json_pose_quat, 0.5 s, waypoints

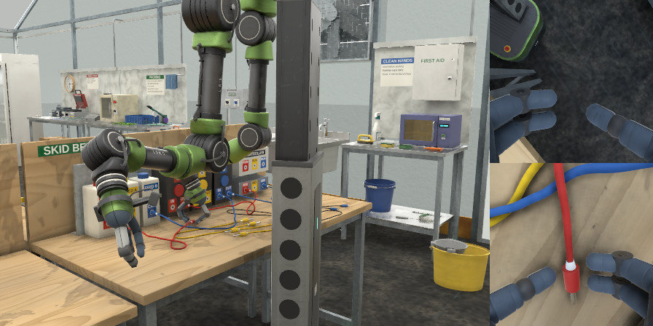R 365 -274 9, 16 1 -99, 98 9 16, 28, tips 0 -23 130, 12 22 131, -12 22 131. L 97 621 203, -24 -11 -97, -42 91 0, 27, tips 0 23 130, 12 -22 131, -12 -21 131. Base. Camera -368 1404 546, 29 -95 -16, -96 -29 0
{"right": {"position": [0.365, -0.274, 0.009], "rotation": [0.057, 0.674, 0.735, 0.057], "gripper": 0.028, "thumb": [0.000, -0.023, 0.130], "index": [0.012, 0.022, 0.131], "middle": [-0.012, 0.022, 0.131]}, "left": {"position": [0.097, 0.621, 0.203], "rotation": [0.128, 0.213, -0.968, 0.029], "gripper": 0.027, "thumb": [0.000, 0.023, 0.130], "index": [0.012, -0.022, 0.131], "middle": [-0.012, -0.021, 0.131]}, "base": [0.000, 0.000, 0.000]}

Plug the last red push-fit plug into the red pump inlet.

{"right": {"position": [0.364, -0.273, 0.005], "middle": [-0.012, 0.022, 0.130]}, "left": {"index": [0.012, -0.022, 0.130]}}
